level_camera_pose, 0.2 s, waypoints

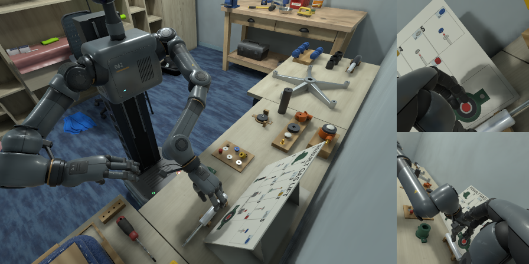R -250 484 341, 33 91 26, 92 -37 11, 96, tips 17 -13 122, 29 106 123, 6 107 125, -18 107 121. L 16 652 339, 19 97 -15, -74 24 63, 42, tips 17 -17 123, 26 -75 124, 6 -76 124, -13 -40 67. Base. Camera 1525, -3 69 73, 100 4 0
R438621335533591526592463511096t500500500i500500500m500500500r500500500 L504663335519597485426524563042t500500500i500500500m500500500r500500500 B500500500

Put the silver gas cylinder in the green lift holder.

L504667334519597485426524563042i500500499r500500501
